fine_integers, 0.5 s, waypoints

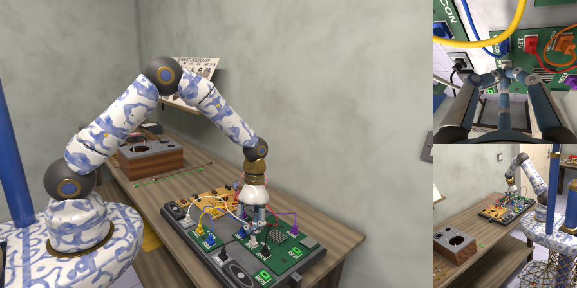R 486 -213 97, -13 -18 -98, 82 -57 0, 1, tips 0 -9 147, 8 4 147, -6 3 145. Base. Camera 17 -637 588, 57 75 -33, 80 -60 2
48646,-21326,9656,26797,14029,-2990,54,0,-900,14695,843,433,14735,-579,257,14514,0,0,0

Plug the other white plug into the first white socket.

48404,-22602,9539,28993,14818,-294,0,0,-753,14640,263,321,14463,-150,383,14486,1,-4,0
